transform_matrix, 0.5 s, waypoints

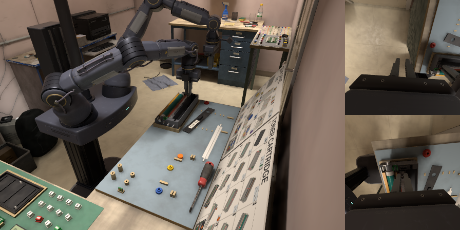R 445 229 89, 0 -1 -100, 100 0 0, 8. L 501 423 167, 0 0 -100, 1 -100 0, 14. Base. Camera 818 -738 636, -36 75 -55, 91 42 -2
right matrix: -0.002 1.000 0.005 0.445 1.000 0.002 -0.006 0.229 -0.006 0.005 -1.000 0.089; gripper: 0.008
left matrix: 1.000 0.006 0.003 0.501 0.006 -1.000 0.002 0.423 0.003 -0.002 -1.000 0.167; gripper: 0.014
base: 0.000 0.000 0.000

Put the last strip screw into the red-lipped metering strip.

right matrix: -0.002 1.000 0.004 0.446 1.000 0.002 -0.007 0.229 -0.007 0.004 -1.000 0.086; gripper: 0.000
left matrix: 1.000 0.006 0.002 0.501 0.006 -1.000 0.002 0.424 0.003 -0.002 -1.000 0.167
